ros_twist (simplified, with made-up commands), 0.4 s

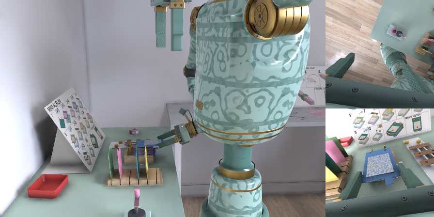R 209 -279 858, 91 -19 -36, -20 -98 0, 79. L 332 318 1292, 0 0 -100, 0 -100 0, 110. Base. Camera 495 935 1321, -23 -94 -25, -97 24 -1

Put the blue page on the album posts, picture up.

right_twist: {linear: {x: 0.011, y: -0.003, z: -0.001}, angular: {x: 0.00, y: -0.02, z: 0.00}}
right_gripper: {position: 0.074}
left_twist: {linear: {x: 0.000, y: 0.000, z: 0.000}, angular: {x: 0.00, y: 0.00, z: 0.00}}
left_gripper: {position: 0.110}
cmd_vel: {linear: {x: 0.000, y: 0.000}, angular: {z: 0.000}}
